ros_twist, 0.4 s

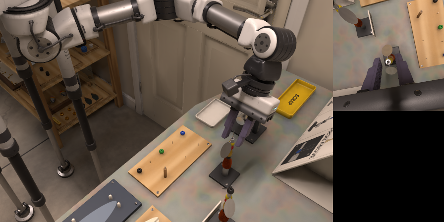R 790 28 149, -9 -38 -92, -98 21 1, 26. Camera 897 -448 702, -36 61 -71, 86 50 -1

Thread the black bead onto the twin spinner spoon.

twist: {linear: {x: -0.040, y: 0.053, z: 0.105}, angular: {x: 0.00, y: 0.00, z: 0.00}}
gripper: {position: 0.026}
